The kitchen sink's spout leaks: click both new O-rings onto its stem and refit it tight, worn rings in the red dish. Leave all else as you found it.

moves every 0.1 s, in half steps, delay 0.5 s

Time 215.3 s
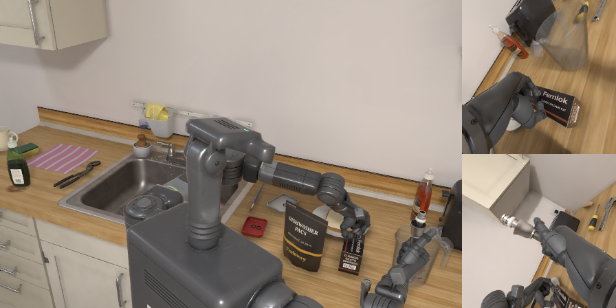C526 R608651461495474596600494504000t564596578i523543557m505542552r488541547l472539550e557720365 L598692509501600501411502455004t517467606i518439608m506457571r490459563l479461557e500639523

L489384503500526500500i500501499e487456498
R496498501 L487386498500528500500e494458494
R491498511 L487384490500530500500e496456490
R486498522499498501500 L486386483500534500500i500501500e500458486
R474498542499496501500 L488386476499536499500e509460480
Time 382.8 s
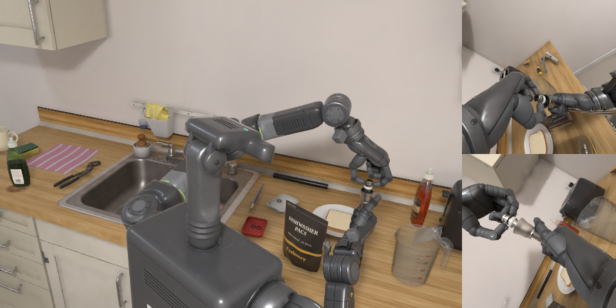C526 R588653499481474595598494518000t564596578i523543557m505543552r488541546l472538549e559718391 L593634487502600501405502531008t517469606i518436608m506457574r490460566l479461559e501616517

Lt501500499i501503498
Lt501497497i501504496m500500497r500500498l500500498
Lt501495497i501504496r500500497
Lt500495498i501505497m500500497l501500497
Li501506498m500500497r500500497
Lm500500497r500500497l501499498
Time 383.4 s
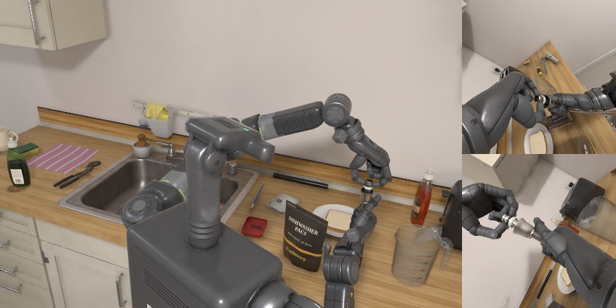C526 R588653499481474595598494518000t564596578i523543557m505543552r488541546l472538549e559719391 L593633487503600501405502531005t517468607i518439609m506457574r490460566l479461559e501615517

Lm500500497l500500498
Lm500500497r500500497l500500498
hold
Lm500500497r499499497l500499498
hold
hold
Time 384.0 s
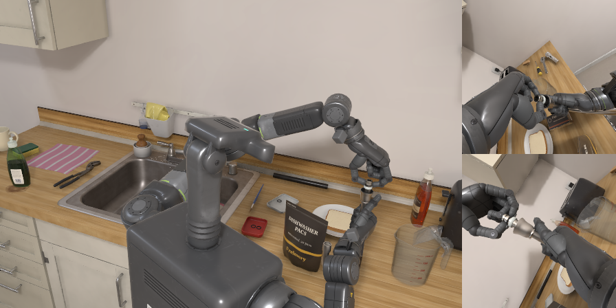C526 R588653499481474595598494518000t564596578i523543557m505543552r488541546l472538549e559719391 L593634487503600501405502531005t517468606i518439608m506456569r491460562l479460556e501616517

L496496499500504500500m500499498r500499499l500499498
L496496499500508500500
L499496499500510500500
L499496499500508500500i501506497r500499499
L497494497501498499500
L496494499501490499500
